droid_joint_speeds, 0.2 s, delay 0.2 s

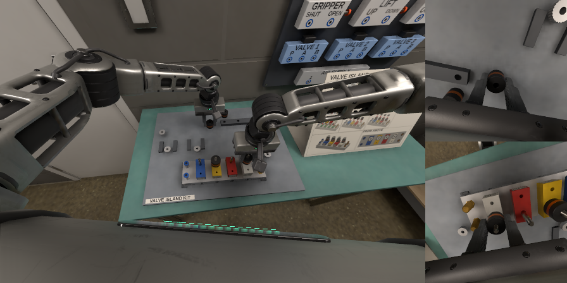R joints 89 33 -111 122 -103 72 -97, 323 -95 909, 0 0 -100, -15 99 0, 31. L joints 80 10 -106 63 -91 69 -116, 510 43 853, 0 0 -100, -15 99 0, 31. Torso joints 470. Base. Head 4 57. Camera 110 5 1329, 54 4 -84, 7 -100 0

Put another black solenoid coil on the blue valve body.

[0.20, 0.01, 0.02, 0.08, 0.20, 0.03, 0.00, 0.63, 0.28, 0.38, 0.04, 0.66, 0.04, 0.15, 0.37, 1.00, 0.005, 0.000, 0.000, 0.00, 0.00, 0.00]
